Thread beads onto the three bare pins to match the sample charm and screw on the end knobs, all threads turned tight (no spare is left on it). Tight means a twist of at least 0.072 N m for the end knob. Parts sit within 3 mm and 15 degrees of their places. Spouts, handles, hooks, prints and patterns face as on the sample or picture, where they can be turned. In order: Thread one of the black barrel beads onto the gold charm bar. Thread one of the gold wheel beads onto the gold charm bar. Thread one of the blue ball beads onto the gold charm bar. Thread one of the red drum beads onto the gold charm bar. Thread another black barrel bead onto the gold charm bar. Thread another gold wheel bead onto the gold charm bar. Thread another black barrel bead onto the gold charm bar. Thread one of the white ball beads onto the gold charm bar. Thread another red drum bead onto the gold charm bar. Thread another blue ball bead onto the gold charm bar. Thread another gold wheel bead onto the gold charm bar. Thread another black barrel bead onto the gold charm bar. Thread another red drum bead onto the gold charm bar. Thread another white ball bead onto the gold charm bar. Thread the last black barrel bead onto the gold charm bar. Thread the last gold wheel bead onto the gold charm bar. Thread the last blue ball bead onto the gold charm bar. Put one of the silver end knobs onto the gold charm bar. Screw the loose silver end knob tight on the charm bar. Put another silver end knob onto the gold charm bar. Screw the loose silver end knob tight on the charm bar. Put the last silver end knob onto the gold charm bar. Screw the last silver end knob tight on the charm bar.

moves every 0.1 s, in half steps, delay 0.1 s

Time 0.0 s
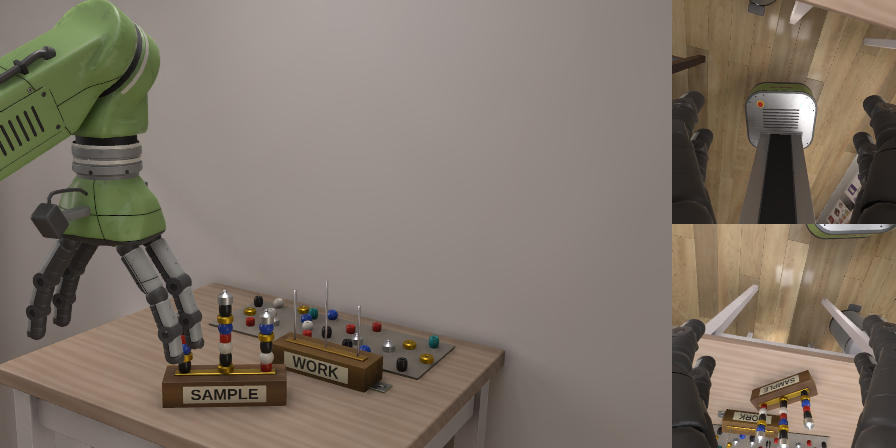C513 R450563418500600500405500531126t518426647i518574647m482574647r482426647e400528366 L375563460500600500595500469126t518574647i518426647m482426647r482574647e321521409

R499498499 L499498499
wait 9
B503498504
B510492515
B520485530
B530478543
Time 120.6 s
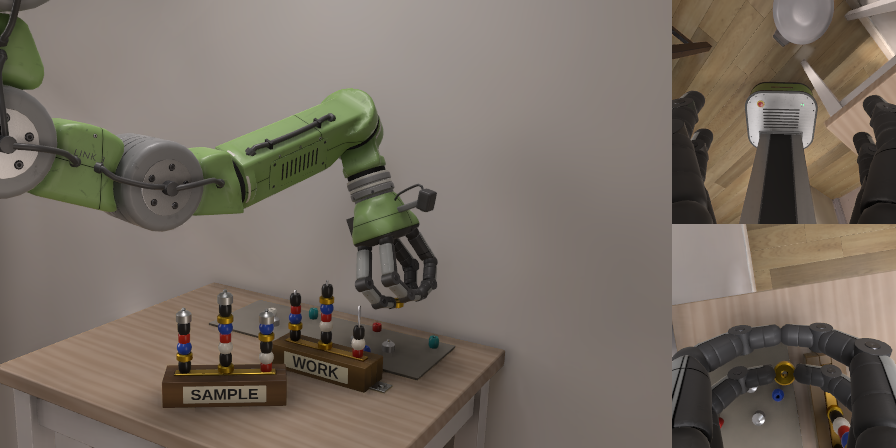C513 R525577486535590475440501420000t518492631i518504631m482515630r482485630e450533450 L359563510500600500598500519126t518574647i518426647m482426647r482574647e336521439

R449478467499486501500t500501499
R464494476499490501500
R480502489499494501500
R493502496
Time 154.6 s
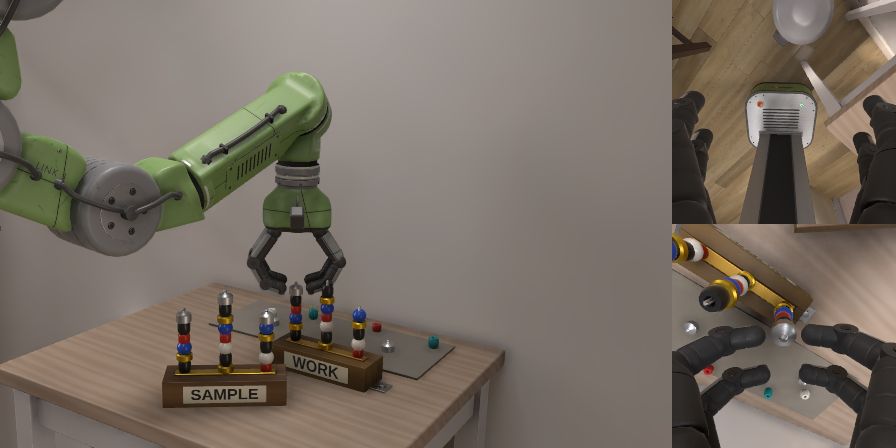C513 R488579500500600500401500484026t518479631i518521630m482520630r482480630e440539444 L359563510500600500598500519126t518574647i518426647m482426647r482574647e336522439

R484498490500396500500
R486498489501394501500
R488498486501394501500
R491498483500396500500
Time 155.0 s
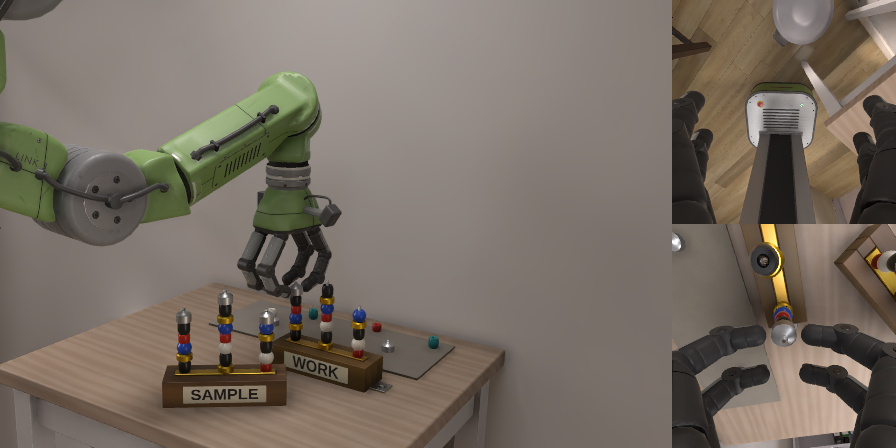C513 R485579498500600500443500418025t518480631i518521630m482520631r482480631e437535441 L359563510500600500598500519126t518574647i518426647m482426647r482574647e336522439

R494498480500394500500
R497498480500394500500t500505500i500495500m500495500r500505500e491496489
R500498480500394500500e494502492
R501498484500414500500t500505500m500495500r500505500e494492492 Le500502500
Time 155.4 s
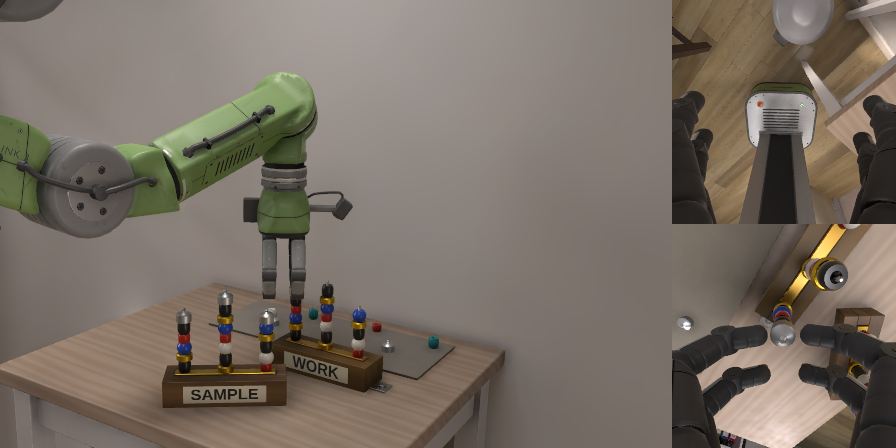C513 R484579494500600500519500402021t518482631i518519630m482518631r482482631e434532438 L359563510500600500598500519126t518574647i518426647m482426647r482574647e336522439

R501498490500446500500t500503500i500495500m500496500r500504500
Rt500501498i500496498m500496498r500504498
R499500499500506500500t500506495i500488493m500489493r500511493
R496500504500540500500t500511492i500482488m500483489r500517489
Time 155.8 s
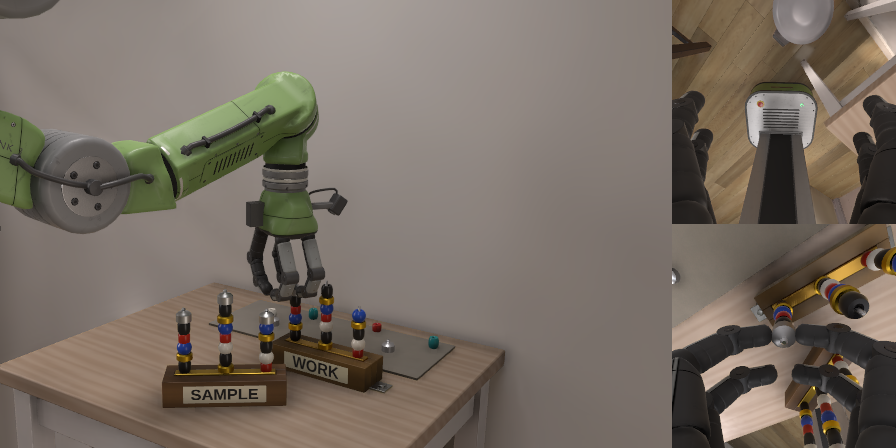C513 R485579493500600500550500414015t518484631i518516630m482513630r482487630e434531437 L359563510500600500598500519126t518574647i518426647m482426647r482574647e337522440

R494498511501576499500t500510494i500484490m500487492r500513492
R496496513501598499500t500510495i500483492m500492497r500508497
R497496514500604500500t500509496i500485493m500493498r500506498
R503498514500604500500t500507497i500487494m500495499r500505499
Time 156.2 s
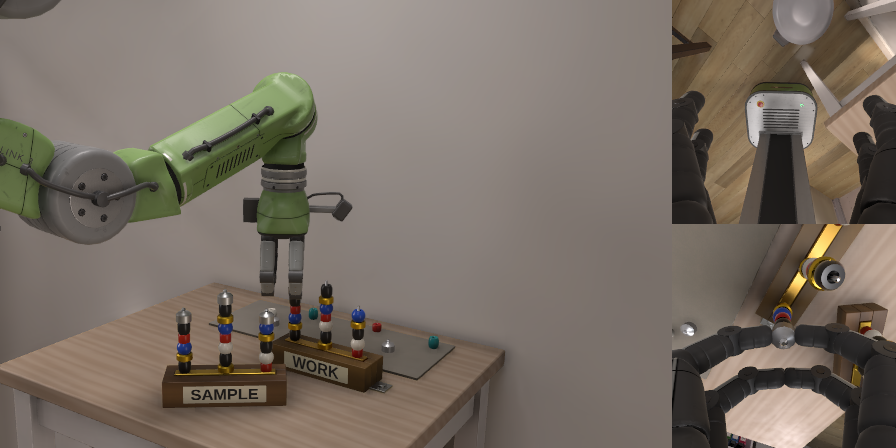C513 R484580496500600500493500400013t518485630i518515630m482506626r482494626e434534438 L359563510500600500598500519126t518574647i518426647m482426647r482574647e337522440

R506498514500606500500t500506497i500490495m500498499r500502499
R509498511500606500500t500504498i500493497m500501501r500500501
R510498510501604499500t500503498i500494497m500502501r500498501
R513498507501604499500t500502499i500496499m500503502r500497502
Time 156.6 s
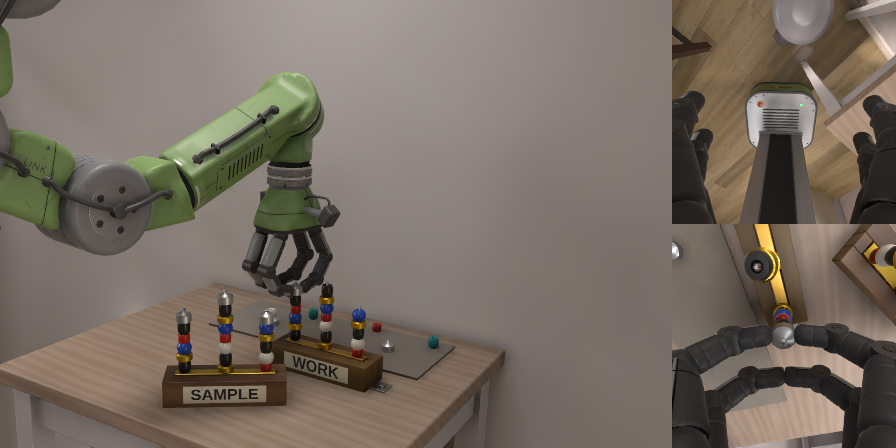C513 R486579499500600500424500436014t518485630i518515630m482507628r482493628e437538442 L359563510500600500598500519126t518574647i518426647m482426647r482574647e337522440

R513498504500606500500t500502499i500497499m500503501r500497501
R510498501500586500500t500501499i500498499m500503501r500497501
R507498498500552500500i500498499m500503501r500497501
R503498497500526500500t500501500i500499500m500501501r500499501
